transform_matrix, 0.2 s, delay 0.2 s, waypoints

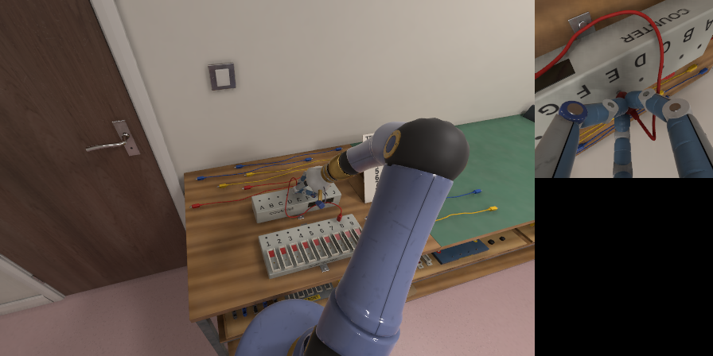R 556 -132 888, 46 38 -80, 57 57 59, 2, tips 0 -3 142, 11 4 145, -11 4 144. Base. Head -15 44. Camera 18 130 1509, 70 -19 -69, -26 -97 0
matrix: -0.687 0.566 0.456 0.556 0.726 0.570 0.384 -0.132 -0.042 0.595 -0.803 0.888; gripper: 0.002; thumb: 0.000 -0.003 0.142; index: 0.011 0.004 0.145; middle: -0.011 0.004 0.144
base: 0.000 0.000 0.000
head: -0.264 0.766

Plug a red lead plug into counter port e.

matrix: -0.686 0.573 0.449 0.556 0.727 0.569 0.385 -0.131 -0.034 0.590 -0.806 0.877; gripper: 0.012; thumb: 0.000 0.001 0.139; index: -0.022 -0.004 0.121; middle: 0.019 -0.005 0.123
